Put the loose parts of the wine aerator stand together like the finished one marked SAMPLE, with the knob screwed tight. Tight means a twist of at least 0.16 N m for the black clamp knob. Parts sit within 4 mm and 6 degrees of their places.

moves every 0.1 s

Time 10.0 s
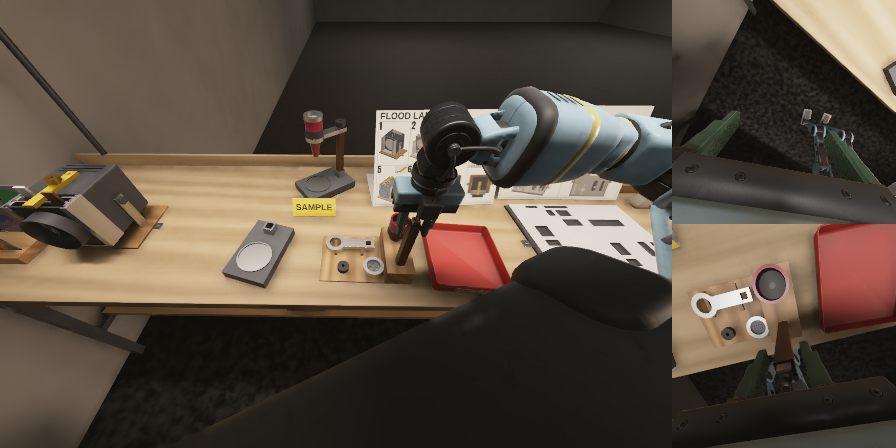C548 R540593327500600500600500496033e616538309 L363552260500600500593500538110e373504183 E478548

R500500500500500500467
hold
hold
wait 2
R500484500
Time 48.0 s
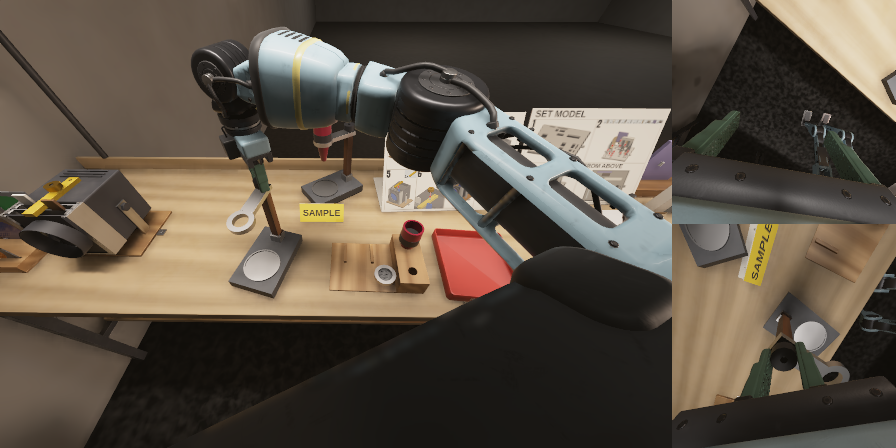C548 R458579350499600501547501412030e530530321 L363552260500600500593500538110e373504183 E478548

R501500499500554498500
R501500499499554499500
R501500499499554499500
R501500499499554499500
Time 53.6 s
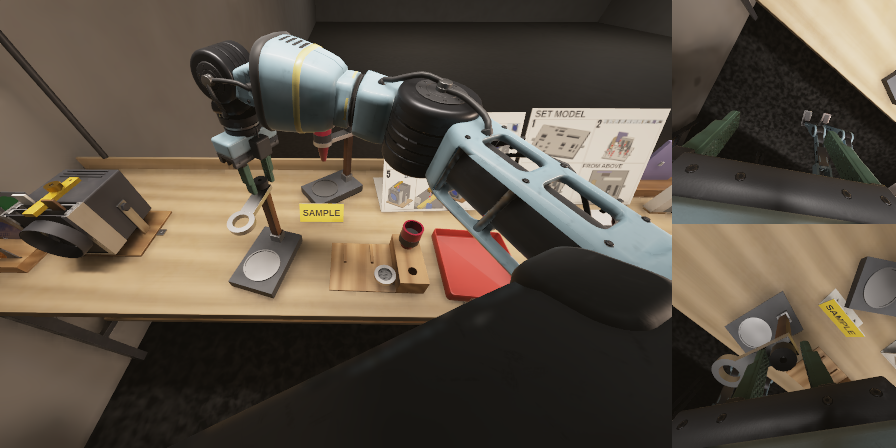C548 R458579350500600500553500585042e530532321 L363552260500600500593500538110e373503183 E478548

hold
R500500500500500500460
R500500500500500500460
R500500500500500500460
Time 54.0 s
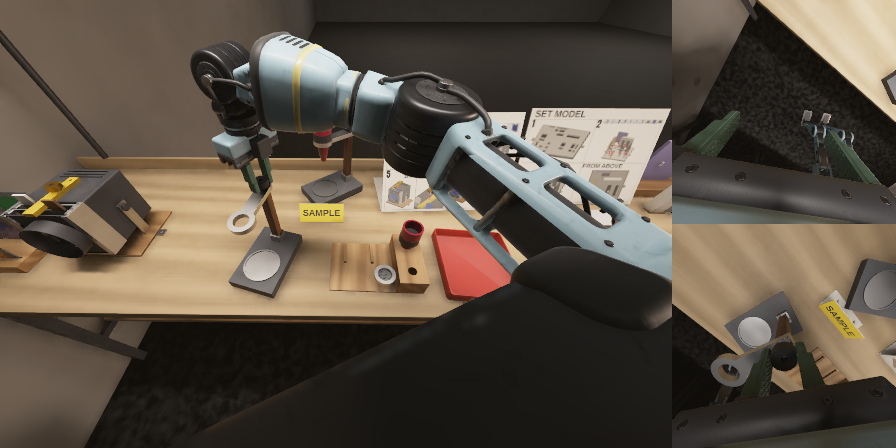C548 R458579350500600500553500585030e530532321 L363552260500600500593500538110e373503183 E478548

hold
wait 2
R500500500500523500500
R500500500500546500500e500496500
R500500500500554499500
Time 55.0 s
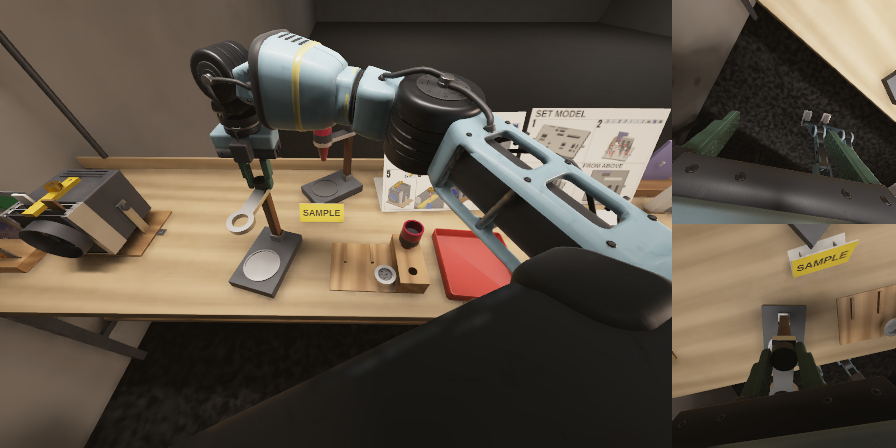C548 R458579350499600500599501485030e530531321 L363552260500600500593500538110e373503183 E478548

R501500500500554499500
R501500500500554498500
R501500500500554498500
R501500499500554498500
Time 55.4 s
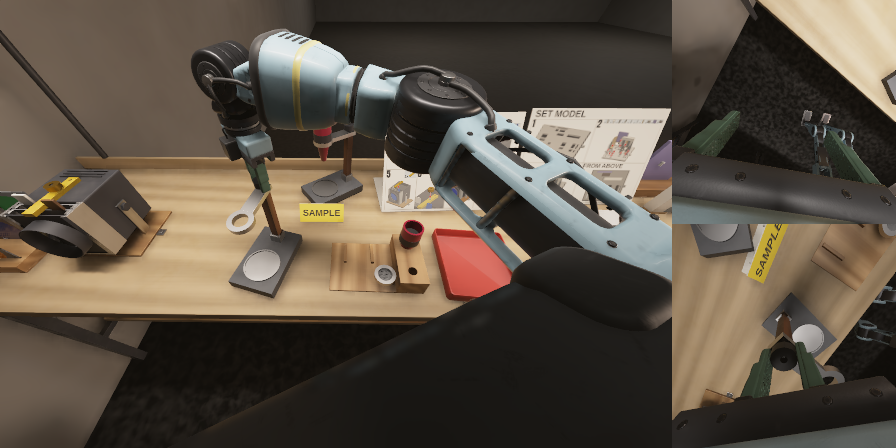C548 R458579350499600500556501417030e530531321 L363552260500600500593500538110e373503183 E478548

R502500499500554498500
R502500499500554499500e499495499
R501500500499554499500
R501500500499555499500
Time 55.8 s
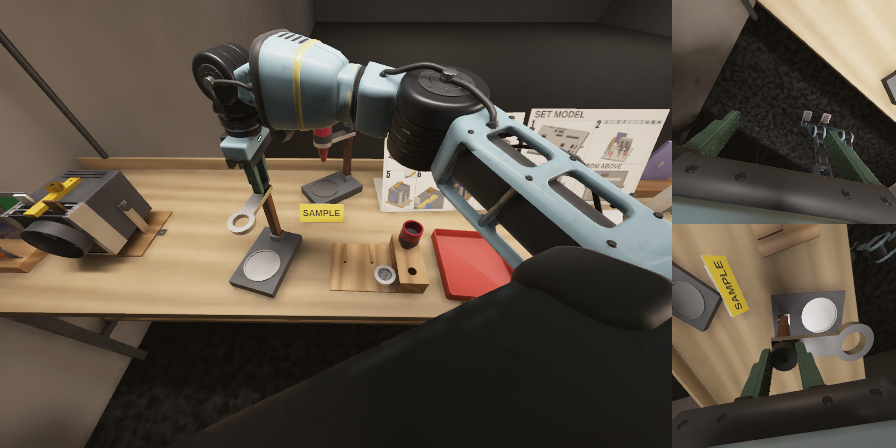C548 R458580351499600501478500403030e530530321 L363552260500600500593500538110e373504183 E478548

R500500499499554499500
R500500499499554499500
R500500499499554499500
R501500498499554499500
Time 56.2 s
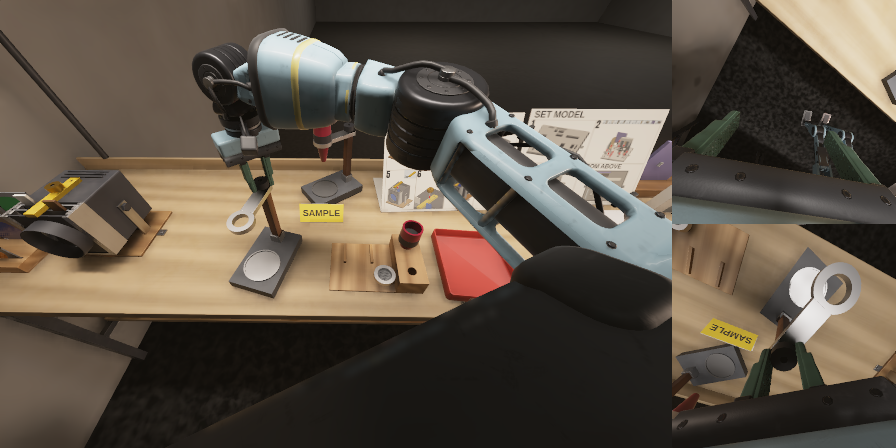C548 R458580351499600501413500450030e530529320 L363553260500600500593500538110e373504183 E478548

R501500498499554499500
R500500499499554499500
R500500499499554499500e497494498
R500500499499554499500
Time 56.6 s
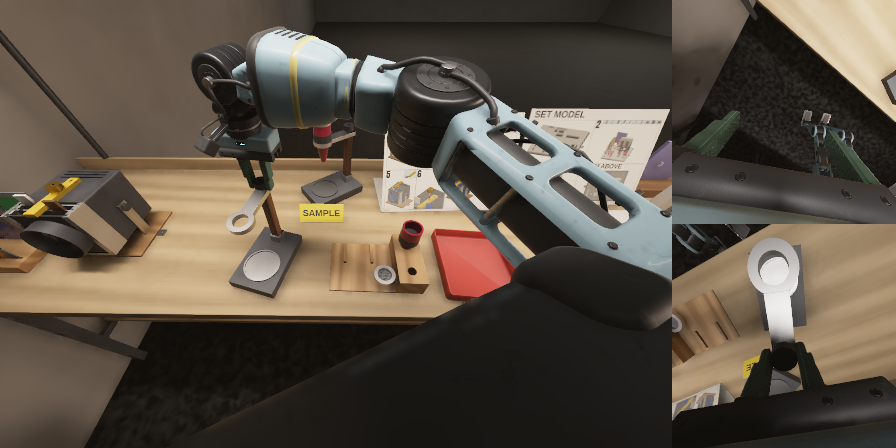C548 R458580350499600501404499530030e530527320 L363552260500600500593500538110e373504183 E478548

R500500499499554499500
R500500499500554499500
R501500499500554499500
R501500499499554500500
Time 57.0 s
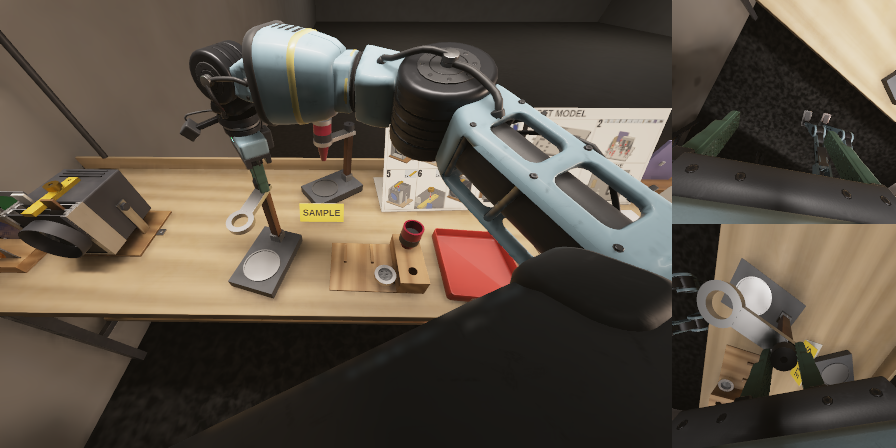C548 R458579350500600501456499590030e530525319 L363552260500600500593500538110e373503183 E478548

R501500499499551500500
R500500499499531499500
R500500499499511499500
hold
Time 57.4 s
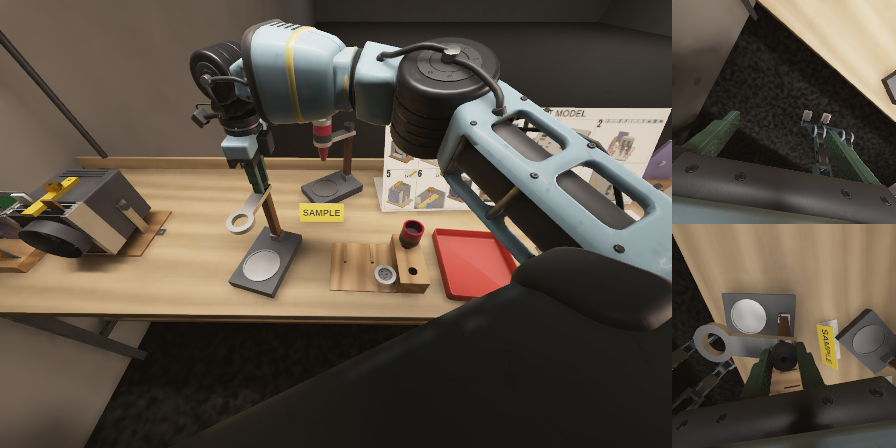C548 R458579350500600501504499600030e530524319 L363552260500600500593500538110e373503183 E478548

hold
R501500499499500500515
R500500499499500500512
hold
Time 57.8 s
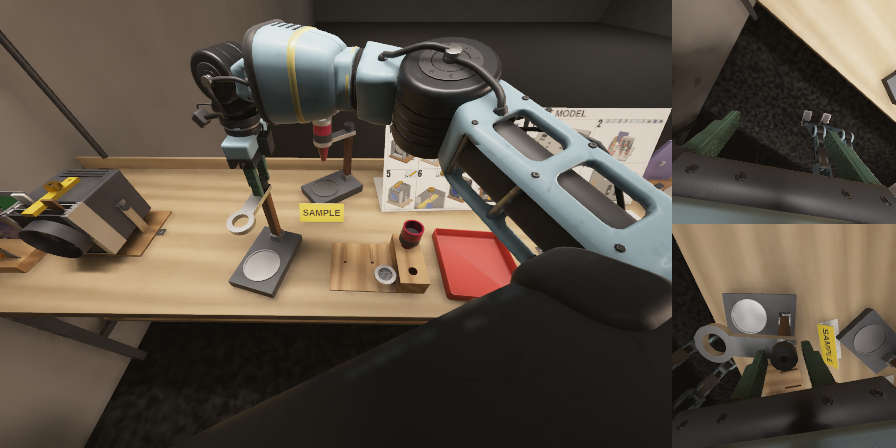C548 R458579350499600501504499600045e530524319 L363552260500600500593500538110e373503183 E478548

R500500500
R500500500500496499500
R500500500500477500500
R500500500499457500500
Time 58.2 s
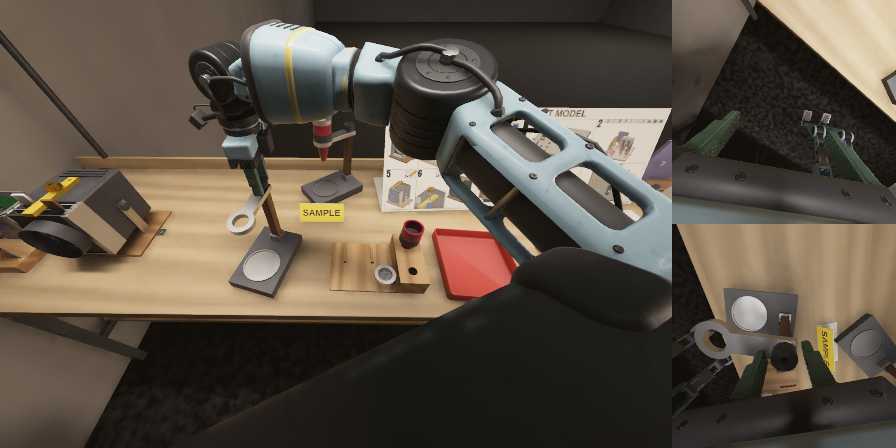C548 R458579350500600500489500599042e529524319 L363552260500600500593500538110e373503183 E478548

R501500501499448500500
R500500500500446501500
R500500500500446501500
R500500500500446500500
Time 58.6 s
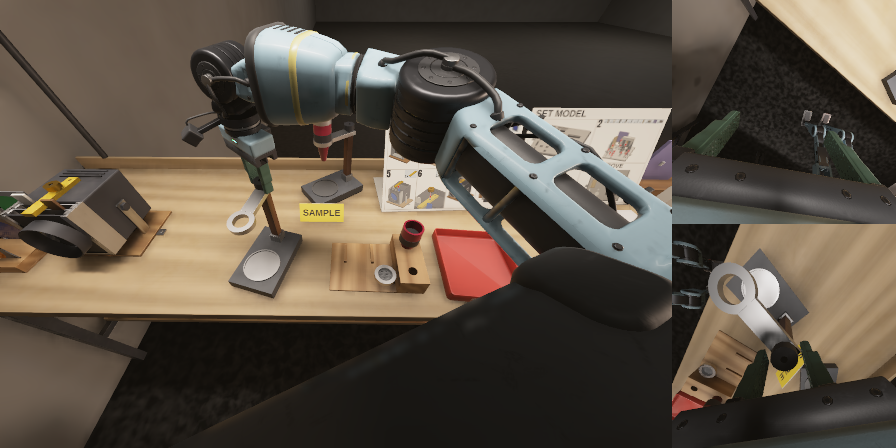C548 R458579350500600500421500561042e530526320 L363552260500600500593500538110e373503183 E478548

R500500500500446500500
R500500500499446500500
R500500500499446500500
R500501500500446500500
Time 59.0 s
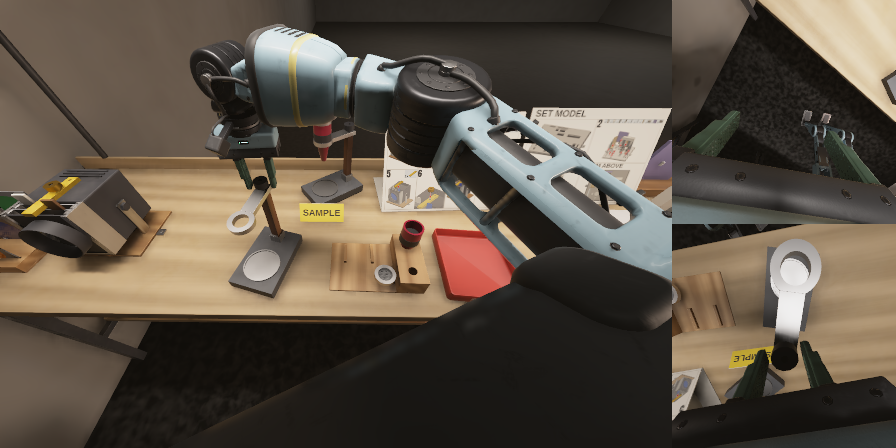C548 R458579350500600500401500484042e529528320 L363552260500600500593500538110e373503183 E478548

R500500500500446501500
R500500501499446501500
R500500500499446500500
R500500500500446500500
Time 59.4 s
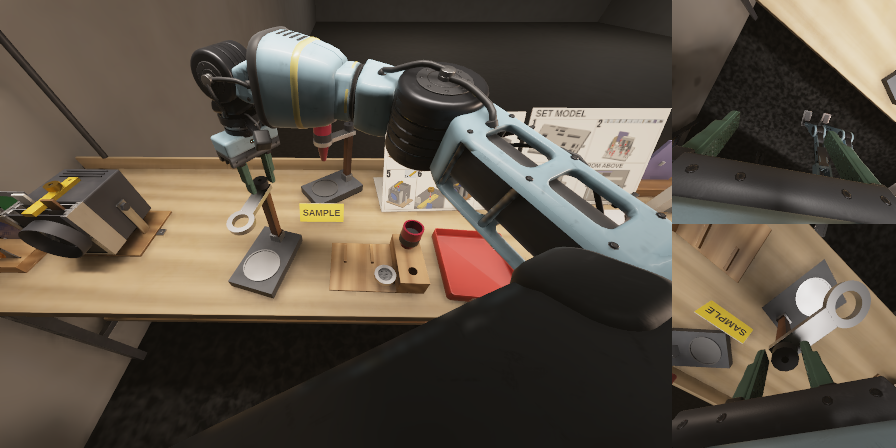C548 R458579350500600500445500416042e529529320 L363552260500600500593500538110e373503183 E478548

R500500500500446501500
R500500500499446500500
R500500500499446500500
R500500500500446501500
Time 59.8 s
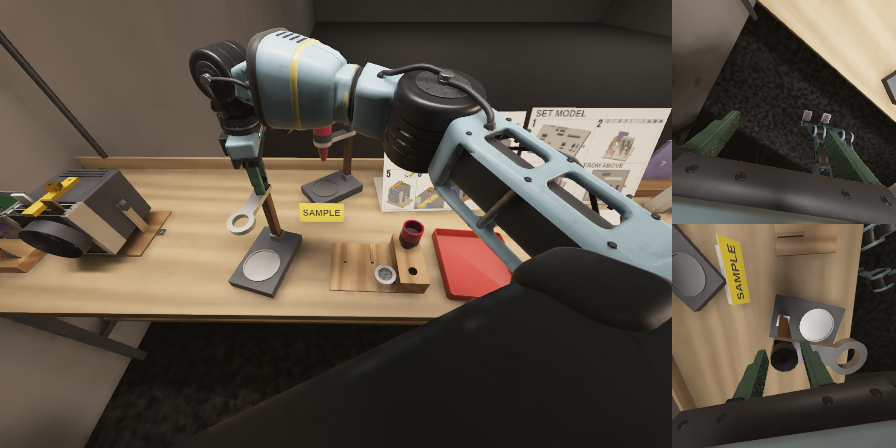C548 R458579350500600500524500403042e529530320 L363552260500600500593500538110e373503183 E478548

R500500500500446501500
R500500500499446500500
R500500500499446500500e498498499
R500500500500446500500
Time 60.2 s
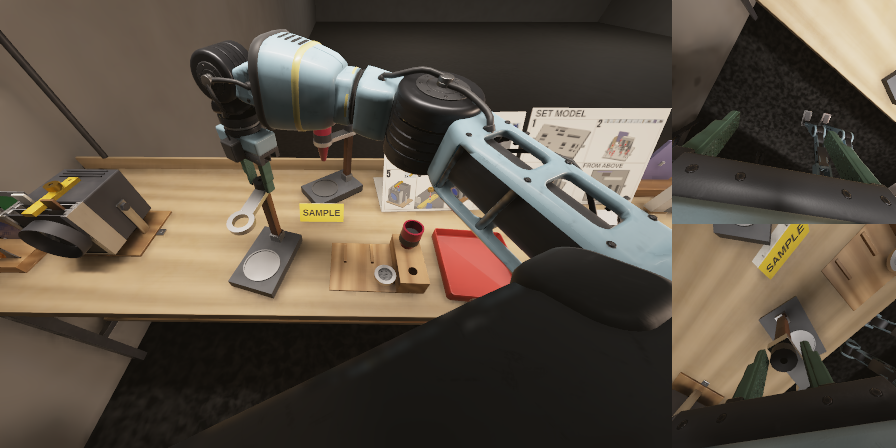C548 R458579350500600500587500451042e530531320 L363552260500600500593500538110e373503183 E478549

R500500500500446500500
R500501500499446500500
R500500500499446500500
R500500500499446500500
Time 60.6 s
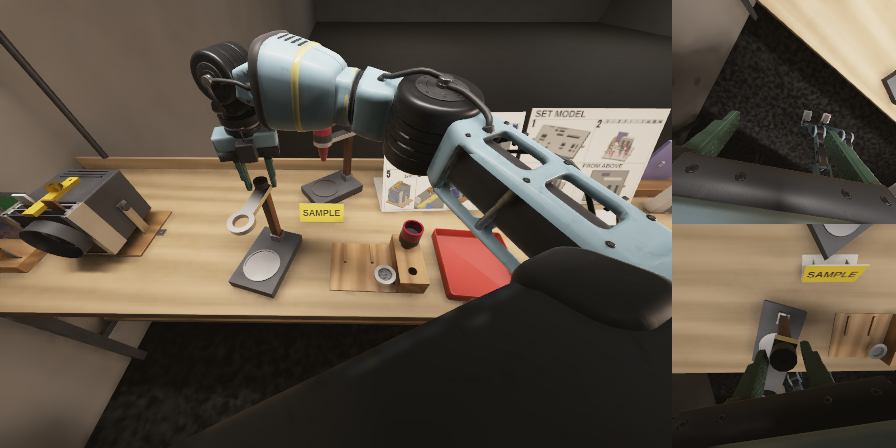C548 R458579350500600500595500531042e529531321 L363552260500600500593500538110e373503183 E478548

R500500500499445501500
R500500500500450501500
R500500500500469500500
hold
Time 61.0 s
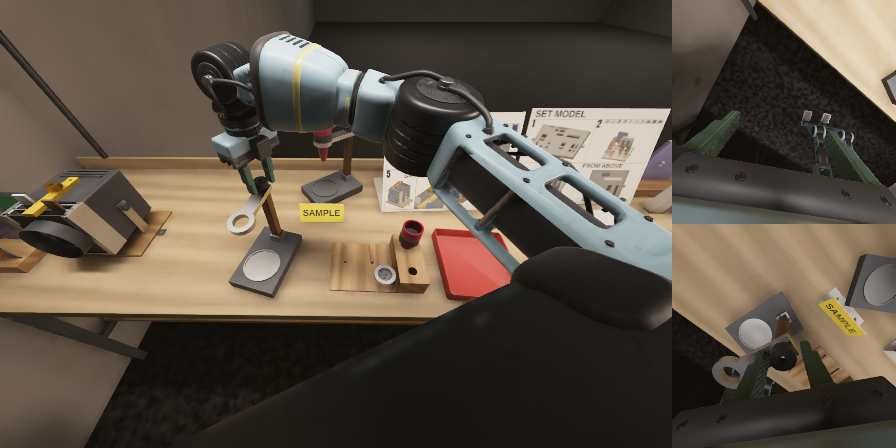C548 R458579350500600500555500584042e530532321 L363552260500600500593500538110e373503183 E478548

hold
R500500500500500500460
R500500500500500500460
R500500500500500500463
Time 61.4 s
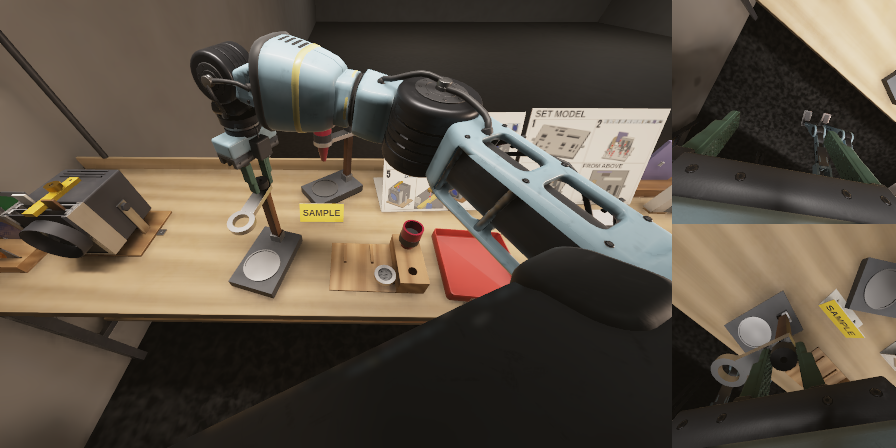C548 R458579350500600500553500585030e529532321 L363552260500600500593500538110e373503183 E478548

hold
hold
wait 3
R500500500501523500500
R500500500501546500500
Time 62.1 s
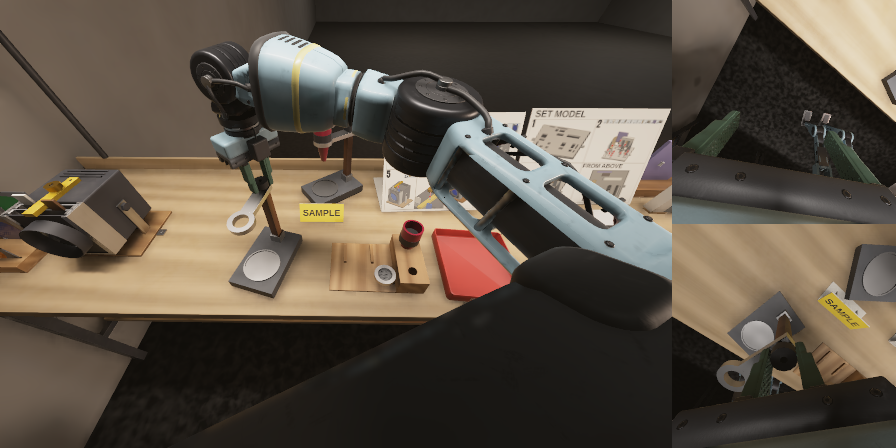C548 R458579350500600500572500570030e529532321 L363552260500600500593500538110e373503183 E478548

R500500501501554500500
R500500501501554499500
R501500501501554499500
R501500500501554499500
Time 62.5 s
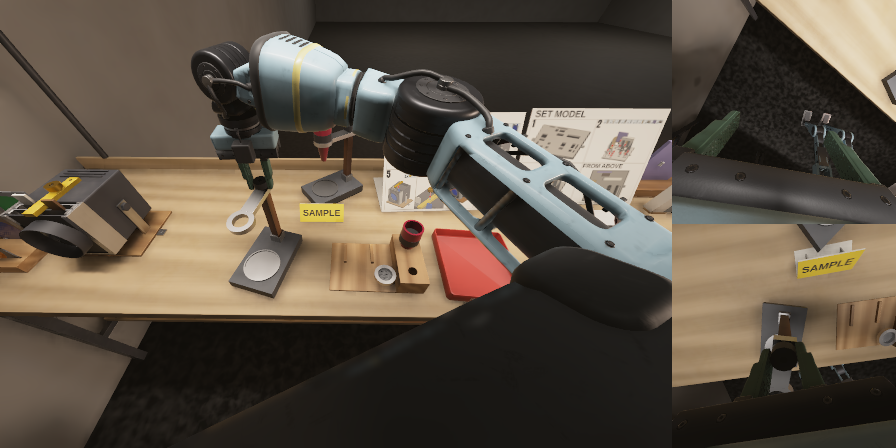C548 R458580350499600500600501495030e530532321 L363552260500600500593500538110e373503183 E478548

R501500500501554499500
R501500500500554498500
R502500500500554498500e497495499
R502500500500554498500
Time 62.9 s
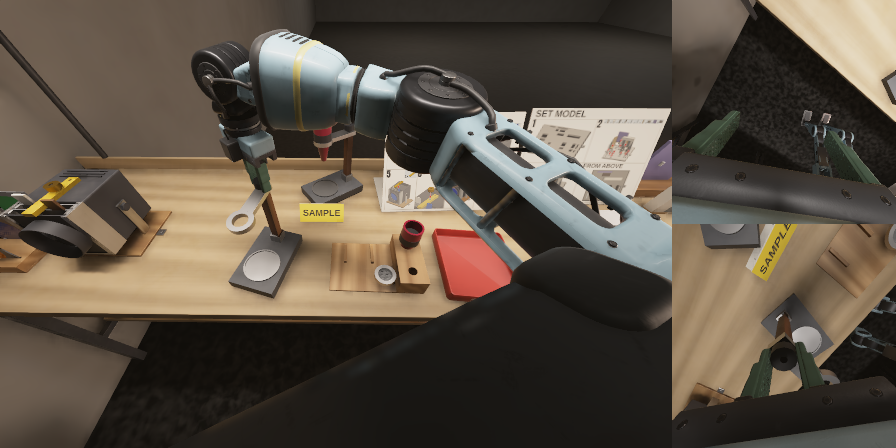C548 R458579350499600500572501430030e530531321 L363552260500600500593500538110e373503183 E478548

R502500500500554498500
R501500500500554498500
R501500499500554498500
R501500499500554499500
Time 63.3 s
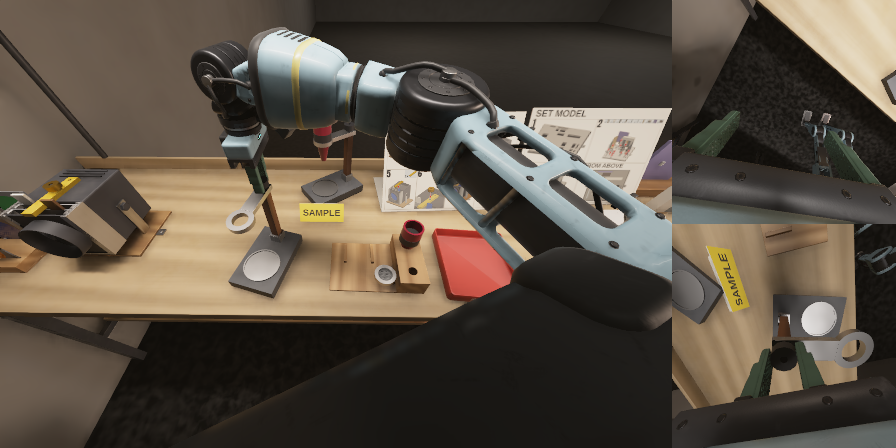C548 R458579350499600501488501401030e530529320 L363552260500600500593500538110e373503183 E478548

R501500499500554499500
R501500499499555499500
R500500499499555499500
R500500499499554499500
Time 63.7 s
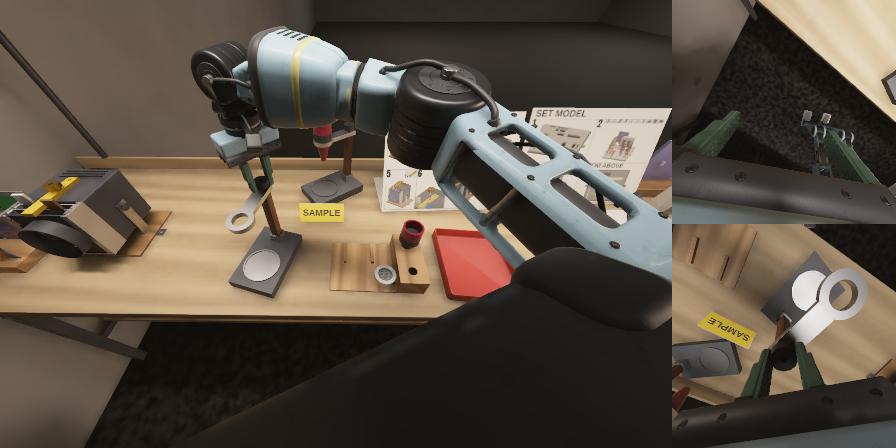C548 R458579350499600501419500442030e530529320 L363552260500600500593500538110e373503183 E478548

R500500499500554499500
R500500499500554499500e497495498
R501500499499554499500
R501500499499554499500
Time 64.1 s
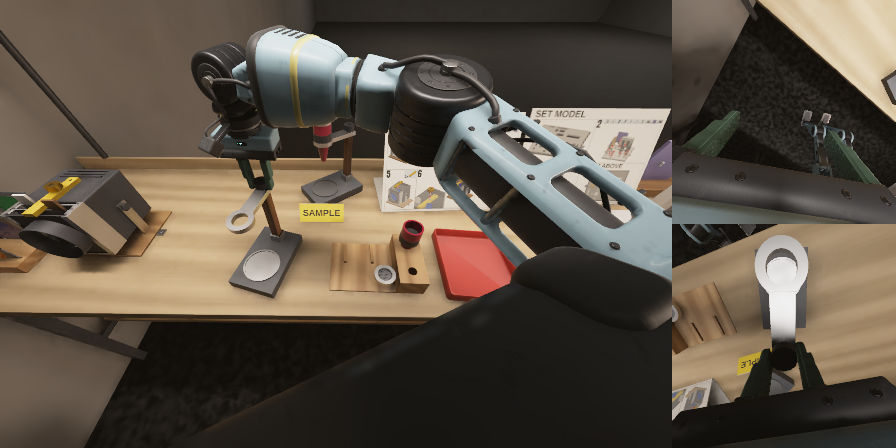C548 R458580350499600501402499520030e530527320 L363552260500600500593500538110e373503183 E478548

R501500499500554499500
R500500499500554499500
R500500500499555499500
R501500499499554499500
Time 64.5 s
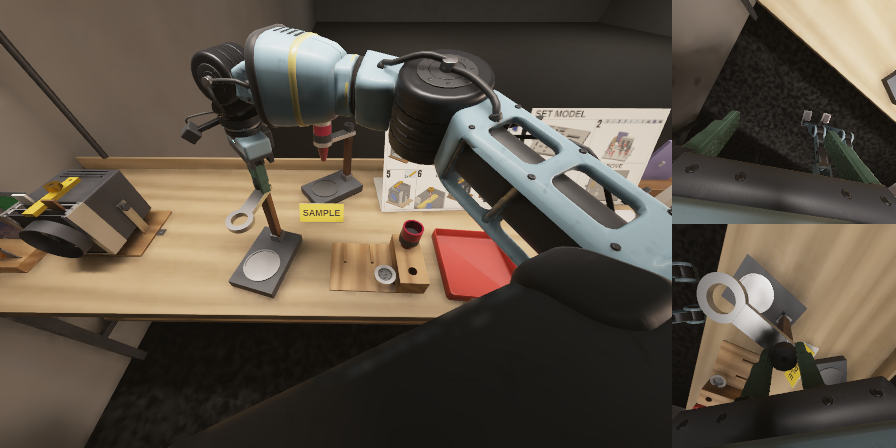C548 R458580350499600501448499586030e530526320 L363552260500600500593500538110e373503183 E478548

R501500499499554499500
R501500499499550499500
R500500499499531499500
R500500499499511499500
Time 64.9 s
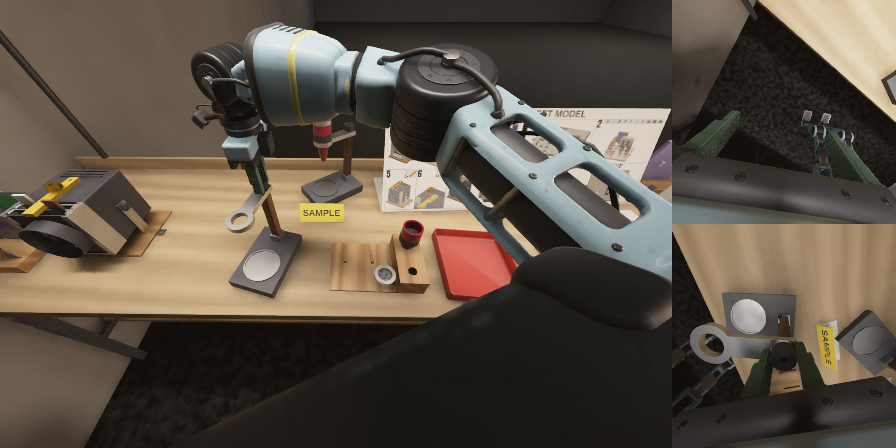C548 R458580350499600501504499600030e530525320 L363552260500600500593500538110e373503183 E478548

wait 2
R501500499
hold
R501500499499500499515
R501500499499500499512
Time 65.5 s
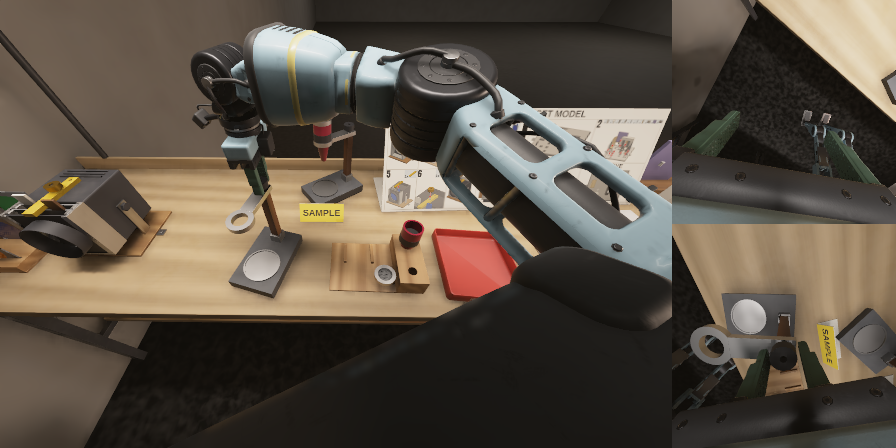C548 R458580350500600501504499600044e530525320 L363552260500600500593500538110e373503183 E478548

hold
hold
R500500500499488500500
R500500500499467500500
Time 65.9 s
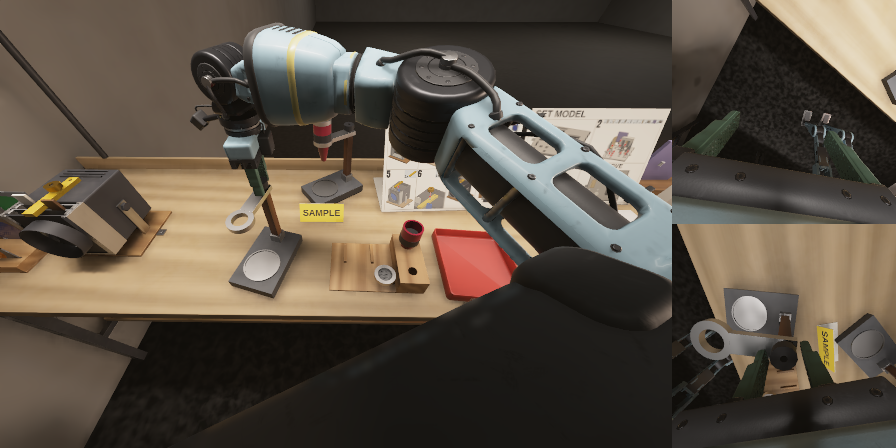C548 R458580350500600500490500599042e529526319 L363552260500600500593500538110e373503183 E478548

R500500500500452500500
R500500500500447501500e499499501
R500500501500447501500
R500499500500447500500
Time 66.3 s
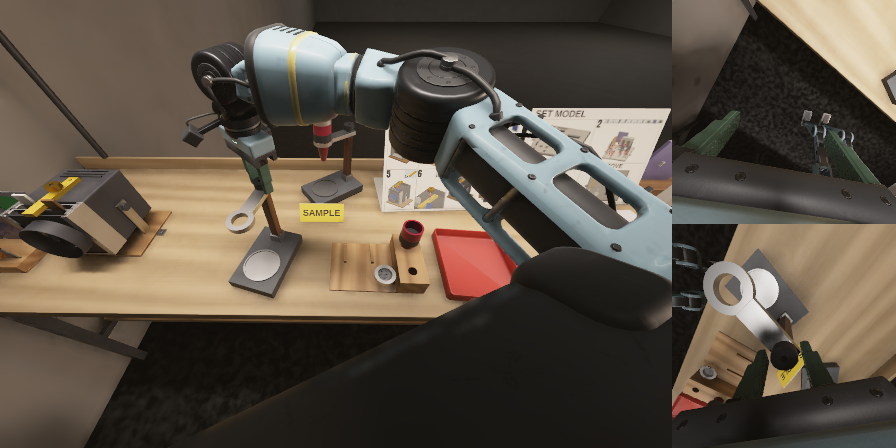C548 R458580350500600500422500563042e530526320 L363552260500600500593500538110e373503183 E478548

R500500500499447500500
R500500500499447500500
R500501500500447501500
R500500500500447501500
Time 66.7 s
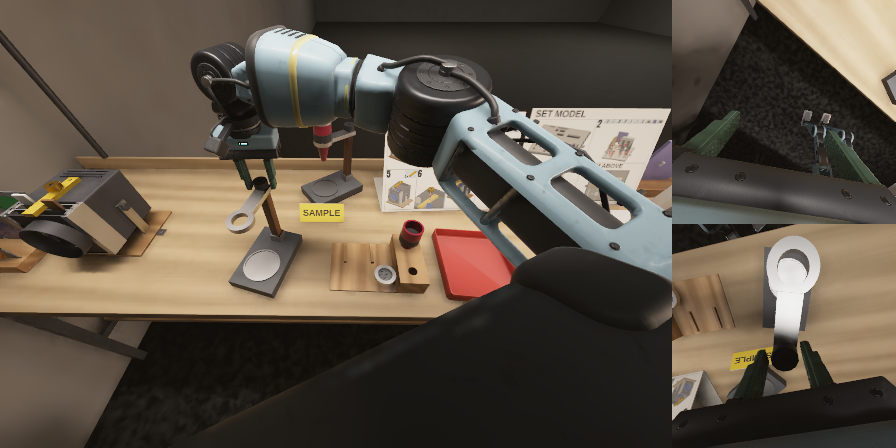C548 R458580350500600500401500487042e530528320 L363552260500600500593500538110e373503183 E478548

R500500500500447500500
R500500500499448500500
R500500500499447500500
R500500500500447501500
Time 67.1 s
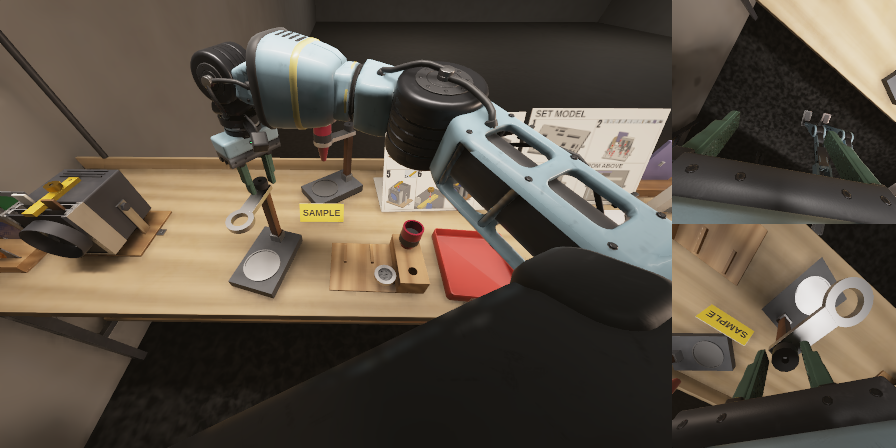C548 R458580350500600500441500419042e529529320 L363552260500600500593500538110e373503183 E478548

R500500500500447501500
R500500500499447500500
R500500500499448500500
R500500500500447500500
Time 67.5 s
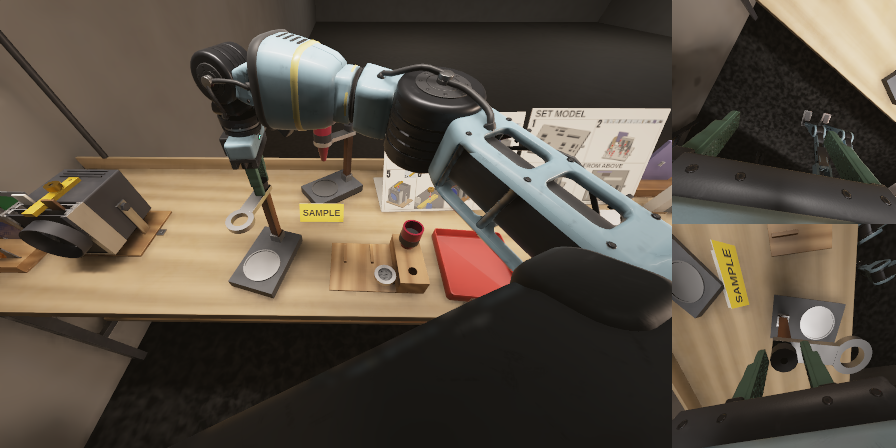C548 R458580350500600500517500401042e530530320 L363552260500600500593500538110e373503183 E478548

R500500500500447501500
R500500500499447501500
R500500501499447500500
R500500500500448500500
